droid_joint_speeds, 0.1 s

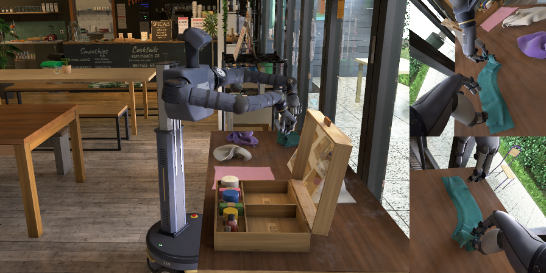R joints 77 -20 -87 56 65 -66 27, 489 262 75, -13 -16 -98, 61 76 -20, 2, tips 16 34 125, 26 50 126, 7 52 126, -10 43 56, -22 42 51. L joints 45 83 -49 89 118 -66 -63, 468 448 112, 0 0 -100, -52 86 0, 50, tips 15 -14 125, 24 -79 125, 6 -80 126, -10 -40 66, -21 -39 60. Torso joints 682. Base. Camera 1164 -1875 743, -47 83 -30, 88 48 -2

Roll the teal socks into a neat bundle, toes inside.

[-0.01, 0.08, 0.00, 0.08, -0.01, 0.00, 0.01, 1.00, 0.000, 0.000, 0.000, 0.000, 0.000, 0.000, 0.000, 0.000, 0.000, 0.000, 0.000, 0.000, 0.000, 0.000, 0.000, 0.05, -0.12, 0.02, -0.08, -0.07, -0.10, -0.03, 0.48, 0.000, 0.000, 0.000, 0.000, 0.000, 0.000, 0.000, 0.000, 0.000, 0.000, 0.000, 0.000, 0.000, 0.000, 0.000, 0.000, 0.000, 0.000, 0.08]
